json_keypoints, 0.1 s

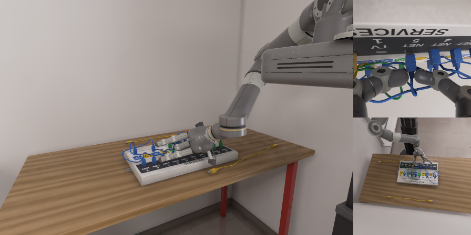R 478 237 74, 77 31 -55, -27 95 15, 7, tips 0 -17 157, 30 126 156, 0 13 162, -30 126 156. Base. Camera -247 561 404, 90 -37 -23, -38 -92 -1
{"arm": {"points": [384.8, 200.8, 140.6, 481.4, 224.6, 72.1, 474.1, 250.3, 76.1], "thumb": [0.0, -17.1, 157.4], "index": [30.3, 125.7, 155.7], "middle": [0.0, 13.2, 162.0], "ring": [-30.3, 125.7, 155.6]}, "base": [0.0, 0.0, 0.000]}

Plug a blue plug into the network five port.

{"arm": {"points": [386.2, 203.8, 138.0, 482.2, 228.8, 69.7, 477.0, 247.9, 72.3], "thumb": [0.0, -8.6, 152.9], "index": [30.3, 126.0, 155.4], "middle": [0.0, -1.3, 153.0], "ring": [-30.3, 126.0, 155.4]}}
